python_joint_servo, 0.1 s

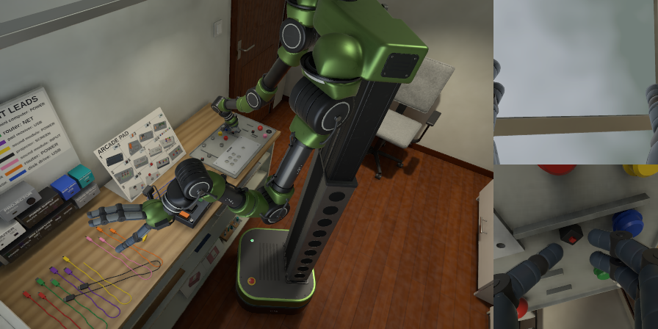R joints 44 19 43 -23 -92 7, 320 -578 35, -11 -41 -91, 81 -56 16, 23, tips 0 -20 146, 12 19 147, -12 20 147. L joints 29 9 132 0 -98 0, 565 486 565, 87 48 -13, -11 -6 -99, 126, tips 0 75 145, 12 -74 147, -12 -74 147. Torso joints 825. Base. Camera 277 833 1184, -3 -70 -72, -100 -3 7
right.servo_j([0.761, 0.332, 0.743, -0.395, -1.603, 0.114])
right.gripper.move(0.023)
right.move_thumb(0.000, -0.020, 0.146)
right.move_index(0.012, 0.019, 0.147)
right.move_middle(-0.012, 0.020, 0.147)
left.servo_j([0.505, 0.149, 2.310, 0.002, -1.711, -0.005])
left.gripper.move(0.126)
left.move_thumb(0.000, 0.075, 0.145)
left.move_index(0.012, -0.074, 0.147)
left.move_middle(-0.012, -0.074, 0.147)
torso.move(0.825)
base.move(0.000, 0.000, 0.000)

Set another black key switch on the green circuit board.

right.servo_j([0.762, 0.363, 0.656, -0.393, -1.549, 0.133])
left.servo_j([0.506, 0.148, 2.311, 0.004, -1.710, -0.005])
base.move(0.000, 0.000, 0.001)
